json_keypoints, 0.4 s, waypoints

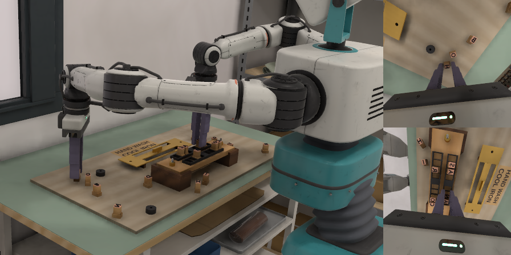R 440 2 87, 0 0 -100, 100 8 0, 15. L 581 334 35, 0 0 -100, -67 74 0, 27. Base. Camera -451 1110 615, 61 -73 -32, -75 -66 8
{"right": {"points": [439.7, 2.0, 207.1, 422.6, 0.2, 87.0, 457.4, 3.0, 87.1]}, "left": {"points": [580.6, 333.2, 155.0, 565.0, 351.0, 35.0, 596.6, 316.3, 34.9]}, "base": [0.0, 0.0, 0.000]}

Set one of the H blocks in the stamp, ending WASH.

{"right": {"points": [439.8, 2.0, 206.1, 416.7, -0.3, 86.1, 463.4, 3.5, 86.1]}, "left": {"points": [580.6, 333.4, 154.7, 571.5, 344.0, 34.7, 590.3, 323.4, 34.7]}, "base": [0.0, 0.1, 0.000]}
